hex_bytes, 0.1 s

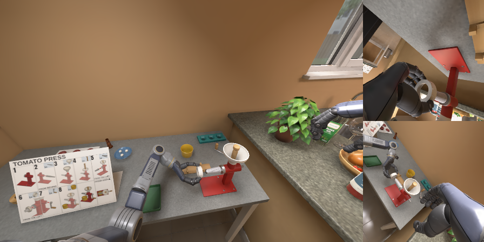R 399 216 240, 0 100 0, -56 0 83, 42, tips 15 18 124, 21 76 125, 4 75 126, -12 76 122, -28 78 109. L 86 576 400, 100 0 10, -7 -72 69, 48, tips 15 -17 124, 21 -79 125, 4 -81 126, -13 -74 122, -28 -76 110. Base. Camera 722, 0 54 84, 100 0 0

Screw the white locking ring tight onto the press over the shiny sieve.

8008008008008008008F68008008008008008008008008008008008008008008008077FE8C07EB7FF7F9A6E800800800800800800800800800800800800800800800800800800
